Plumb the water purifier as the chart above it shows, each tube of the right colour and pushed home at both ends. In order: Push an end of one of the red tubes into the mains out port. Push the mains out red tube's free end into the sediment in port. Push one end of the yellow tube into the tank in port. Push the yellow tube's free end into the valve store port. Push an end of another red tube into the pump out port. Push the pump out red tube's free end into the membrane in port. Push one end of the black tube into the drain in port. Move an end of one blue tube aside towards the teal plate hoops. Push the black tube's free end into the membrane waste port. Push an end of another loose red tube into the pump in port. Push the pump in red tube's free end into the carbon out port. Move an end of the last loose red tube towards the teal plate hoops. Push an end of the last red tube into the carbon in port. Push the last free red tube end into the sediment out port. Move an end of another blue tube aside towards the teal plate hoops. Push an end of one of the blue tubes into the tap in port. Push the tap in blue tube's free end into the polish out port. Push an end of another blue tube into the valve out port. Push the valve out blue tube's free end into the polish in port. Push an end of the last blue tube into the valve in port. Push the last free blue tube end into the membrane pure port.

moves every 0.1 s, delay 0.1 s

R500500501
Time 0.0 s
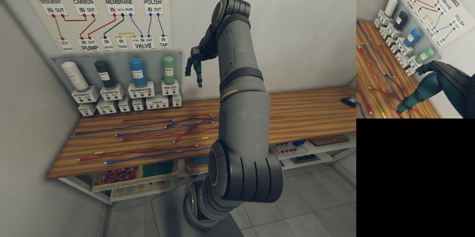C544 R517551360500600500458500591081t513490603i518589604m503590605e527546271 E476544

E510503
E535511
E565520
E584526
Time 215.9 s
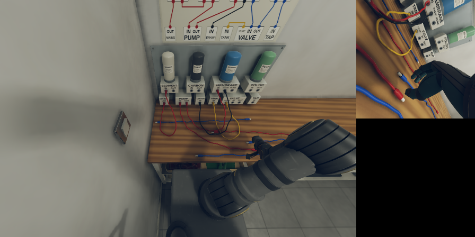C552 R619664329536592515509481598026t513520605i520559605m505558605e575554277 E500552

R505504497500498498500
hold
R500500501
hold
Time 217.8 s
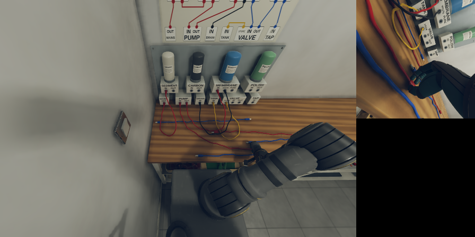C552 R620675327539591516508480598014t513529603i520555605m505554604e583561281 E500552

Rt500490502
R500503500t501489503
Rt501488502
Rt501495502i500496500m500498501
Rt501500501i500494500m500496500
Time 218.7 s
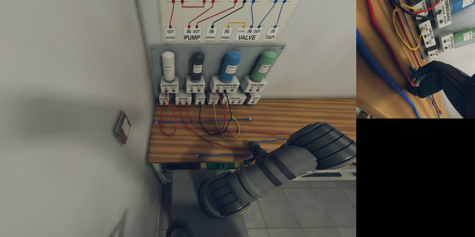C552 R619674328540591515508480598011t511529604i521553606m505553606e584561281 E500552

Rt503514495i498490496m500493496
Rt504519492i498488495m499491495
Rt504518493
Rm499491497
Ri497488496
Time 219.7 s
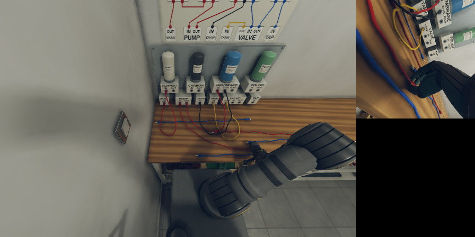C552 R619674327539591515508480598009t511530603i520551606m505551605e583561281 E500552

R484459524499487499500t502512496i499491497m500496498
R480455531498482499500
R479453534498480499500
R479452535497479499500t503514495m500495498
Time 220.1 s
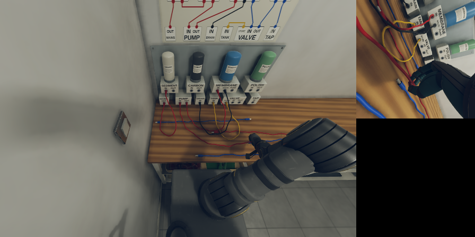C552 R614660335538590520493481598009t511529604i520551605m505551605e572552277 E500552

R478453536498480499500t503516494i498491497m500494498
R477454536498479499500t503518493i498489496m500493497
R476456536498479499500t504519492m500492497
R474460535498479499500i498488496
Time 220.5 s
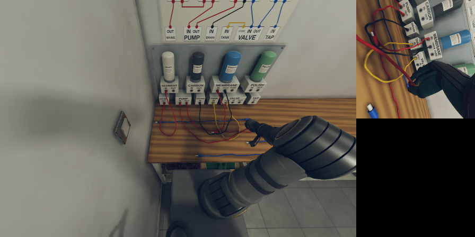C552 R605642349534590527467485593009t511530604i520551605m505551605e562547274 E500552

R470467534498479498500
R466475532498478498500t503516494i498489496m500493497
R463482531498478498500t502513496i498491497m500494498
R460490530499478498500
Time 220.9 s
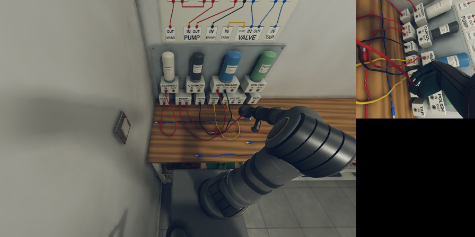C552 R594629362528590533442488581009t511530603i521551606m505551605e558547275 E500552

R457495529500478498500
R456498529500478498500t503514495e508506514
R456499528500478497500e509507516
R456499528500478497500e509509519
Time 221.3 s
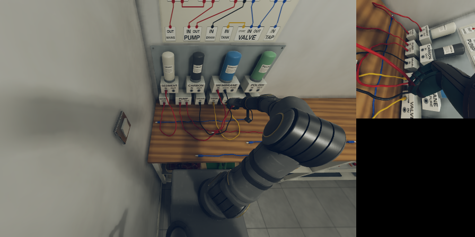C552 R578626373520590538421492561009t511529604i520551606m506551605e559548280 E500552

R455499528499478497500t503515495i498491497
R455500529499479498500
R455500529500479498500t504517494i498490497m499493497
R455500528500479498500t504519492i498489496m499492496
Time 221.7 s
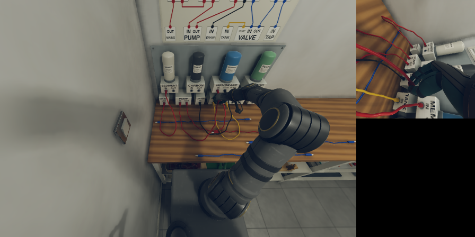C552 R561626383512590542407496537009t511530604i520551606m506551605e562552288 E500552

R456500528500479497500i498488496m499491496
R461502530500481498500
R469506532500485498500t504519492
R481510530500491499500e491526533
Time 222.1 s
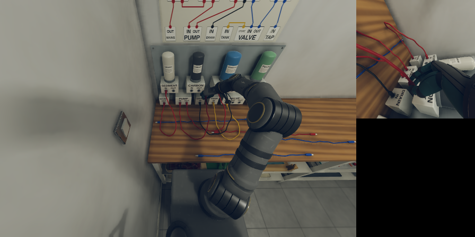C552 R544626394504590544401499510009t511530604i521551606m505551605e561559300 E500552

R490512528500495499500e489524529
R496511524e489522524
R499510521e491520519
R500507513e494513512
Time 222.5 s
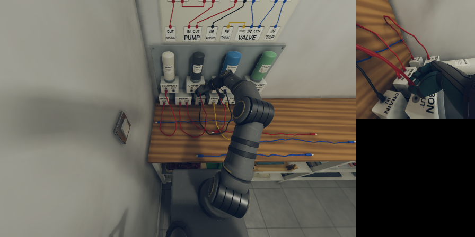C552 R539630404501590543400500501009t511530604i521551606m505551605e558568311 E500552

Rt504516494i497489496m500493497
Rt503514495i498490497m500494498
Rt503513495i498491497m500495498
hold
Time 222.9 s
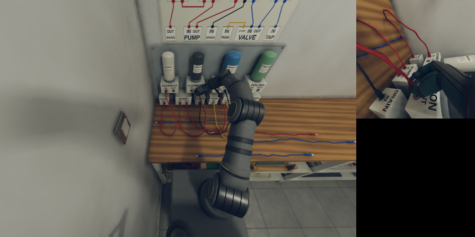C552 R538632408501590544400500501009t511530604i521551606m505551605e556572314 E500552

hold
hold
hold
R501499499
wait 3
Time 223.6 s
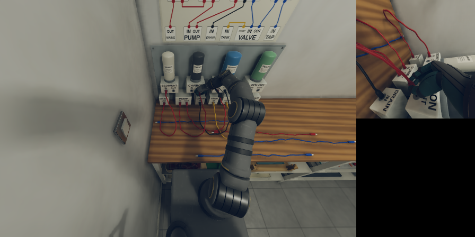C552 R539632408501590544400500501009t511530604i521551606m505551605e557571314 E500552

R500499501500502500500
R500499501499503500500
R500499501499504500500
R501500502499504500500
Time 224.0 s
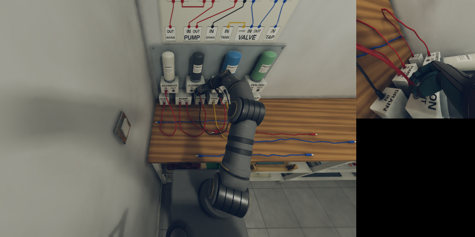C552 R539632408502590543400500504009t511530604i521551606m505551605e556571314 E500552

R501500503
R500500504
R500499505
R500499505
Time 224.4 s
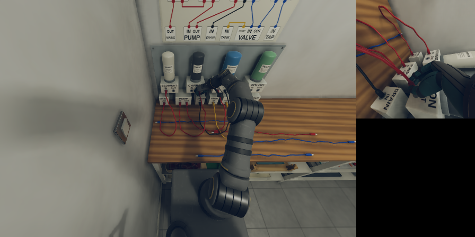C552 R539632409503590543400500507009t511530604i521551606m505551605e556571314 E500552

hold
Rt503515495
Rt503517494i497489496m499493498
Rt504519492i497488495m499492497
Rt504520492
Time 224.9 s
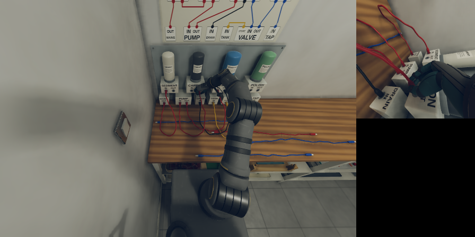C552 R539632410503590542400500507009t512530604i521551606m505551605e555572315 E500552

R501500502t504523489i498486494m500490495
R501500504t504524488i497485494m500489495
R501500506t504525488i497484494
R501501507
